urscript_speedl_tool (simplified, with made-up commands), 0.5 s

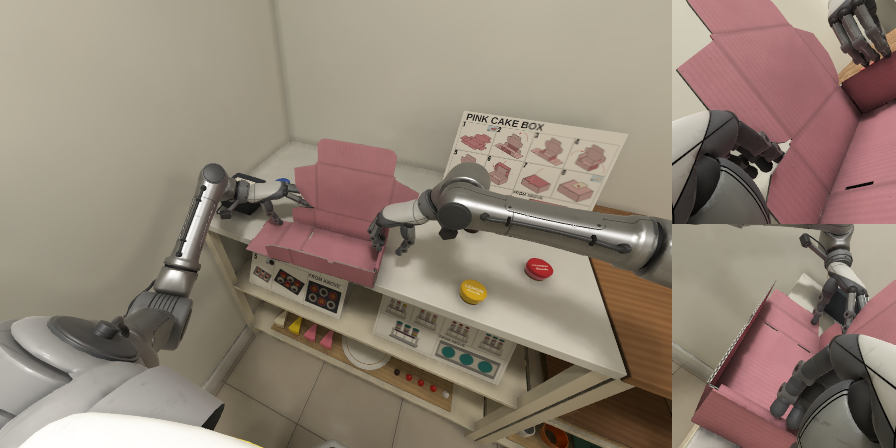R 131 485 430, -1 100 1, -91 -1 42, 30, tips 15 26 134, 25 74 135, 7 72 132, -11 75 131. L -128 527 605, 51 85 9, -83 52 -21, 101, tips 10 5 134, 25 -112 135, 6 -113 135, -11 -113 131. Base. Head 25 43. Camera 1434, 0 69 73, 100 0 0

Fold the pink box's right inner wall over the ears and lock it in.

right: speedl(in_tool([-0.001, 0.001, -0.017, 0.00, 0.00, 0.00]), a=5)
right: rq_move(148)
right: set_thumb([-0.002, -0.010, 0.000])
right: set_index([0.001, 0.011, 0.000])
right: set_middle([0.000, 0.022, 0.005])
right: set_ring([0.000, 0.011, 0.000])
left: speedl(in_tool([-0.001, -0.001, -0.001, 0.00, 0.00, 0.00]), a=5)
left: rq_move(4)
left: set_thumb([0.000, 0.000, 0.000])
left: set_index([0.000, 0.000, 0.000])
left: set_middle([0.000, 0.000, 0.000])
left: set_ring([0.000, 0.000, 0.000])
set_base([0.000, 0.000, 0.000])
set_head([0.00, 0.00])
